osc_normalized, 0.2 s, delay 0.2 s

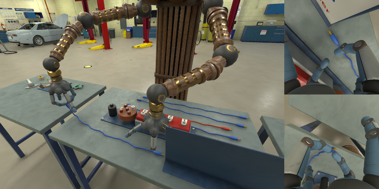R 734 -569 90, 0 0 -100, -95 30 0, 10, tips 0 -14 163, 116 0 177, -1 15 162, -124 0 174. L 778 90 48, 1 0 -100, 98 20 1, 26, tips 0 23 163, 146 0 157, 0 -23 163, -146 0 157. Base. Camera 1211 215 592, -79 -34 -51, -39 92 -2

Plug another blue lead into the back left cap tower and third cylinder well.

[0.000, 0.000, 0.000, 0.000, 0.000, 0.000, 1.00, 0.000, 0.000, 0.000, 0.000, 0.000, 0.000, 0.000, 0.000, 0.000, 0.000, 0.000, 0.000, 0.065, 0.062, -0.097, 0.029, -0.064, 0.151, 0.73, 0.000, 0.000, 0.000, 0.000, 0.000, 0.000, 0.000, 0.000, 0.000, 0.000, 0.000, 0.000, 0.000, 0.000, 0.000]
